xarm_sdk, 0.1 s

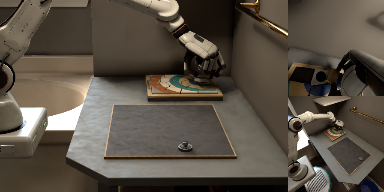R 777 219 58, 6 14 -99, 93 -37 0, 26, tips 23 34 156, 23 98 157, 9 64 89, -14 61 79, -31 59 72. Base. Camera 520 -1418 535, 2 95 -32, 100 -2 0
arm.set_servo_cartesian([776.7, 219.2, 58.4, 179.9, -8.9, 68.5])
arm.set_gripper_position(165)
arm.move_thumb(23.4, 33.7, 155.6)
arm.move_index(23.5, 98.5, 157.0)
arm.move_middle(9.2, 64.4, 88.8)
arm.move_ring(-14.0, 60.9, 79.3)
arm.move_little(-31.1, 59.2, 72.0)
base.move(0.0, 0.0, 0.0)

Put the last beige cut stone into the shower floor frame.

arm.set_servo_cartesian([784.0, 282.6, 58.8, 179.8, -9.8, 78.5])
arm.set_gripper_position(70)
arm.move_thumb(24.4, 49.5, 150.3)
arm.move_index(25.7, 85.0, 151.6)
arm.move_middle(9.2, 63.9, 89.4)
arm.move_ring(-14.1, 60.8, 79.5)
arm.move_little(-30.4, 58.7, 72.5)
base.move(-0.1, 0.2, 0.0)
